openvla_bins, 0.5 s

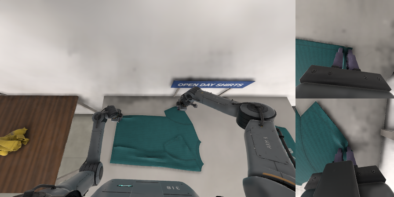R 273 81 896, 0 36 93, 8 -93 36, 16. L -238 163 863, 0 36 93, 8 -93 36, 16. Base. Head 2 69. Camera 1678, 0 -36 -93

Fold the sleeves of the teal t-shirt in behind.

128 131 127 128 128 128 23 128 132 127 129 128 128 23 128 128 128 128 128
